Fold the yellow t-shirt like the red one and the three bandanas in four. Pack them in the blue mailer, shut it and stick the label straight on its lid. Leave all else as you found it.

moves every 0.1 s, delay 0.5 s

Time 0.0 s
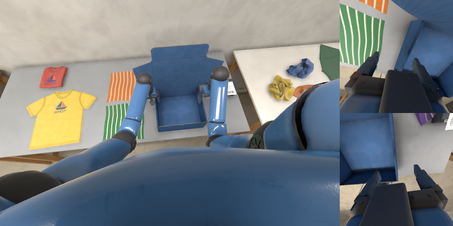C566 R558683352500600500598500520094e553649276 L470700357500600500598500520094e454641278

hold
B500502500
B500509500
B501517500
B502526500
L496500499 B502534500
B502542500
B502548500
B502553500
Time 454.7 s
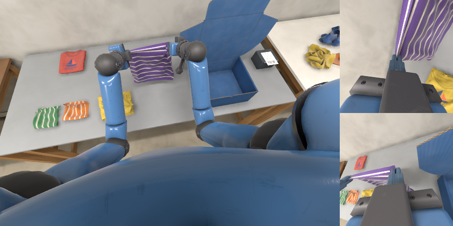C566 R501623394458553574591525533002e542644292 L450623384502554584517583446002e447643274

R504502502504496488500 L496502499499498502500
R503502501505495486500
R503502501505494485500
R503501501505494484500 L496502500499498501500
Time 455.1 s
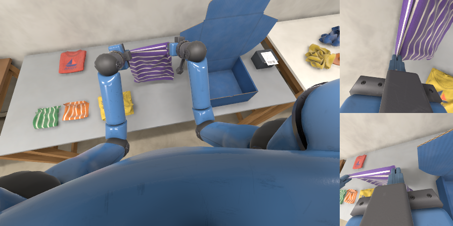C566 R501623394459553574591521535002e542644292 L450623384502554584517583446002e447643274

R503502501505494484500 L496502500
R503502501505493484500 L496502500
R503502501506493484500 L496502500499499502500
R502502501506493484500
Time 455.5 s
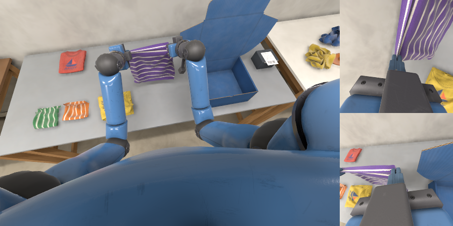C566 R501624394461555574590504544002e541644293 L450624384501555584516582446002e447643274

R502502501505493484500 L497501500499498501500
R503502501505494484500 L497502500
R503502501505494484500
R502502501505493484500 L497502500499499502500
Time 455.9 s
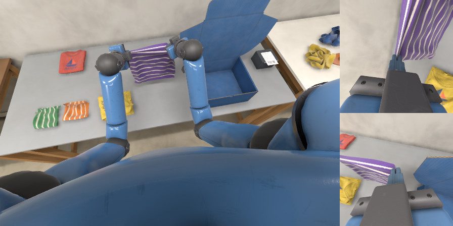C566 R501624394465557574582481553002e540643294 L449624384500555583516582446002e448643274

R502502502506493484500 L496501500499498502500
R503502502506493484500 L497501500
R503502501505493484500 L497501500
R503502501505494485500 L497502500499499502500
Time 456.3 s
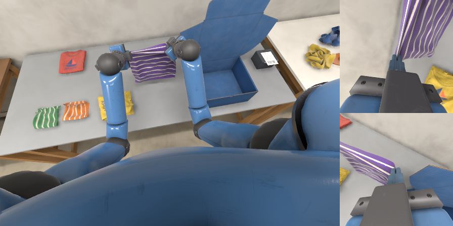C566 R500624394469558575569459560002e539643293 L449624384499556583515582445002e448643274

R503501501505495486500 L496502500
R503501501504496488500
R503501501503497491500 L496501500500498501500
R503502501502498493500
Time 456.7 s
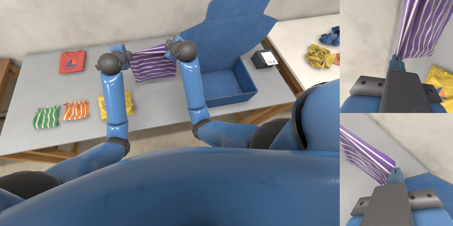C566 R500625394472558577550441563002e538643293 L449625384497556583515582444002e448643274

hold
R504502501500501497500
hold
R503501501
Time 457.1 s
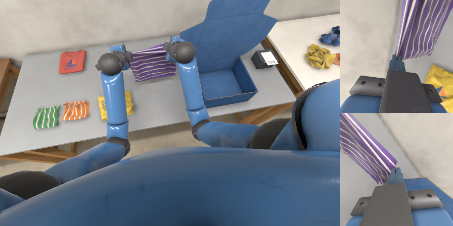C566 R499625394475557578532429562002e538643292 L449625384497557582514582444002e448643274

hold
hold
hold
hold
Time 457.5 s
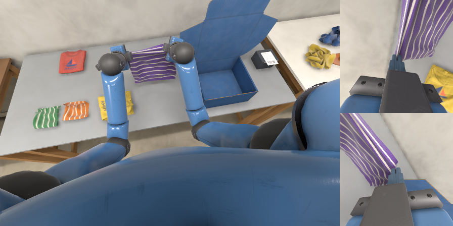C566 R499625394475557579527426562002e537643292 L449625384496557582514582444002e448643274

hold
hold
hold
hold
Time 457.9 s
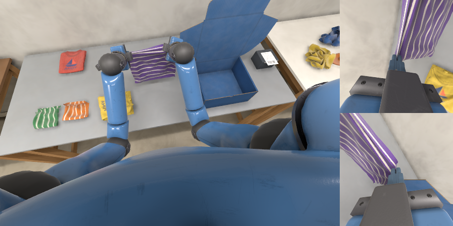C566 R499625394476557578526426562002e537643292 L449625384496557582514582444002e448643274

hold
hold
hold
hold
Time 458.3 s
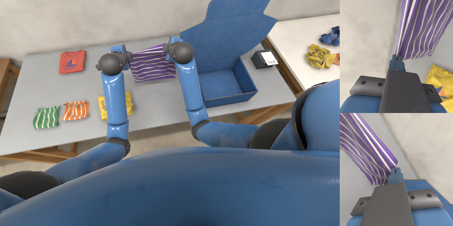C566 R499625394476557578526426562002e537643292 L449625384496557582514582444002e448643274

hold
hold
hold
hold
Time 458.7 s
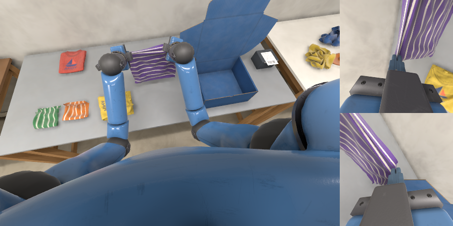C566 R499625394476557578526426562002e537643292 L449625384496557582514582444002e448643274

hold
hold
hold
hold
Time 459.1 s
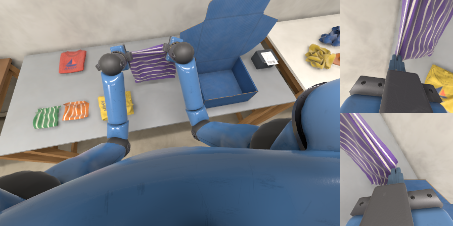C566 R499625394476557578526426562002e537643292 L449625384496557582514582444002e448643274

R503503501500501498500 L497503499499499501500
R503506501500500497500 L497505499
R502510499499500495500 L497509498498498501500
R502514498499499494500 L498514496497498501500
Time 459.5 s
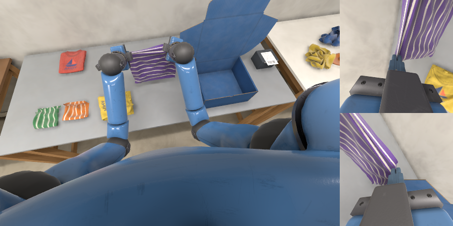C566 R499625394476557578526426562002e537643292 L449625384496557582514582444002e448643274

R502518495499498493500 L499518492497499501500
R502521492499498492500 L500520489497499502500
R503522488498499492500 L501521484496498502500
R504521483497499494500 L502521480495499501500
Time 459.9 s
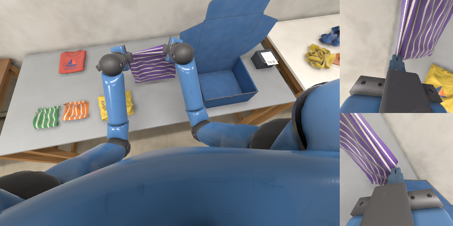C566 R499626394476558578524426562002e538643292 L449626384496557582514581444002e448643274

R506519479496500496500 L503519476495500500500
R507516476496501498500 L504516474496499500500
R507515474496501498500 L504514474496499500500
R508515474497500498500 L503514475496500499500
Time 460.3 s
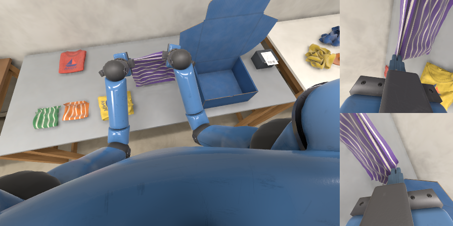C566 R499634391479561576515425564002e538645288 L450634380494561579513579440002e448645269

R508516475496500498500 L503515475496500499500
R507517476495501498500 L504517475496499500500
R507519477495501498500 L504519476495499500500
R507520477495501498500 L503520477494500500500
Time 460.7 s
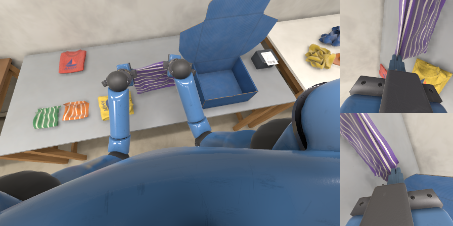C566 R501641381480566573512428568002e541648281 L452641369494565576514576436002e449648260

R506520478496501498500 L503521477494500500500
R506521478496500498500 L503521477495500500500
R506521478495500498500 L503521477496500499500
R506522479495501498500 L503521478495499499500
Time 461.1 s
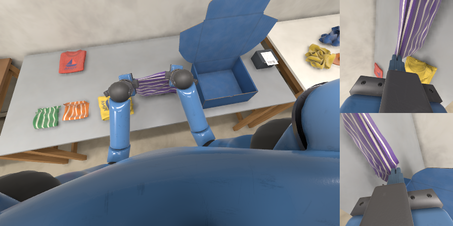C566 R503648370481570569510432572002e545650272 L454648359495569572515572432002e448650251

R506523479496501498500 L503522479495499500500
R507524480496500498500 L503524479495500500500
R506524481495500498500 L503524480495500500500
R506524481494500498500 L503524481494500500500
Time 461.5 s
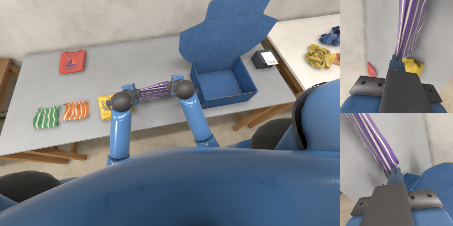C566 R505656360482574564509436576002e550651263 L456656349497574567515567427002e447651241

R506525482494500497500 L502526481494500499500
R505527482494501497500 L502527481494500499500
R505527483495501498500 L502526482494500500500
R505527483495500498500 L502526483494500500500
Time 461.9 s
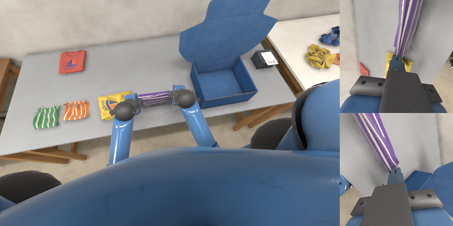C566 R507664352483578560509440580002e554651254 L458664341498578563516562423002e445651232

R505527484495500498500 L502527483494500499500
R505527485495500498500 L502527484494500499500
R505526486495500498500 L502526485495500500500
R505523487495500497500 L502523487496500500500
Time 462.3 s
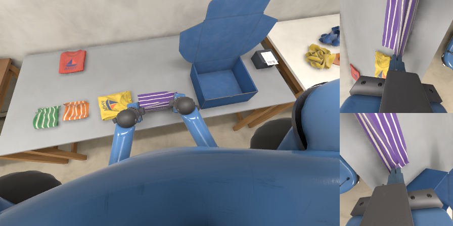C566 R508674344484583554507447584002e558650249 L459675333499582557516556419002e444650225

R504520490 L501520489496500500500
R503516492497501498500 L500517491496500500500
R503512494 L500512494
R503507497499500499500 L499507496
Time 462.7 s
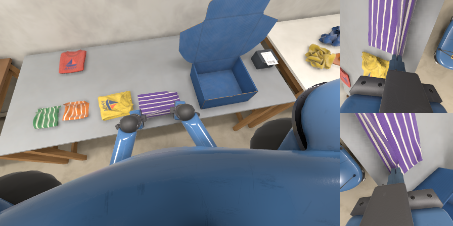C566 R510687337485587547506454588002e561649244 L461687325501587549517548414002e442649220

L499504498
R502503500
hold
hold
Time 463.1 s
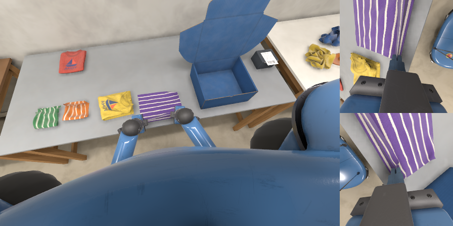C566 R511694333487590543506458590002e563649242 L462694321502589545517544412002e441649217

R502501500
hold
hold
R502500500500500499538 L499501499499500501538
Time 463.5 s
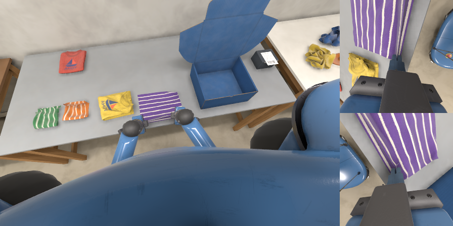C566 R511695332486590542506458591002e563649242 L462695321502589545517544412002e441649217

R502499500 L498499499
R502499500 L498498499
R501499500 L499499499499499500500
R500498500 L500499500
R500497500499500499500 L500497501
R501492499497499499500 L500493500497500501500
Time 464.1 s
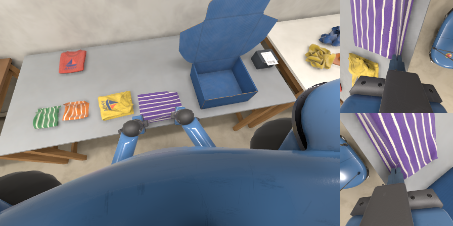C566 R511695332486590542506458591002e563649241 L462695320502589545516544412002e441649217

R501487499495498498500 L499489498494500501500
R502486499493496497500 L499488497492500501500
R504488500491495496500 L500490499490500501500
R505493507490495495500 L500493508489500500500
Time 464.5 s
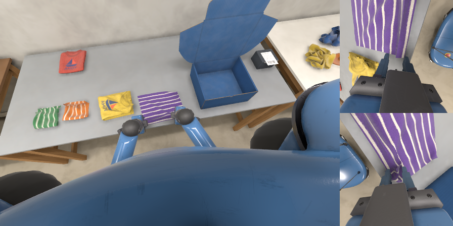C566 R511694332487590542505458591039e563649241 L461694320501590544517544412040e441649217

R506497515489495494500 L499498516488499500500
R507499519489495495500 L499500522488499500500
R507499521490495495500 L499500524489499500500
R505500521490495495500 L499501523489499500500
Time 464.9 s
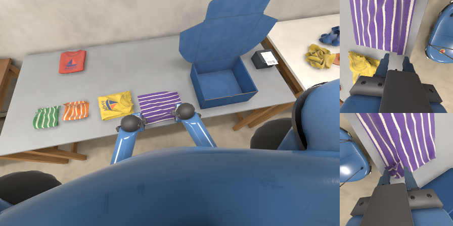C566 R512689332488593536501464593040e561649245 L461690320500593538517537409040e442649221

R504502519490496496500 L498502521489499499500
R503507517492496497500 L497506517491500499500
R502513513494497498500 L497510513493500500500
R500514508496498499500 L499511508496500500500
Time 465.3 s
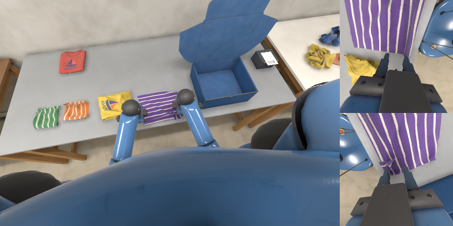C566 R515687338494598518490482598040e553651256 L461688327500598519518519403040e446651237

R500512505498499499500 L500510504497500500500
R500508502499499499500 L500508501
R500505501499499500500 L500504501
L499501500500500500500
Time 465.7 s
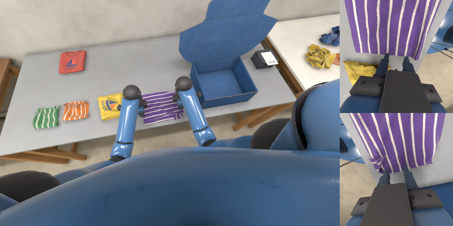C566 R516689345498600505484495599040e547650271 L460690335501600505518505402040e449649254

hold
L500500500
R500500499
hold
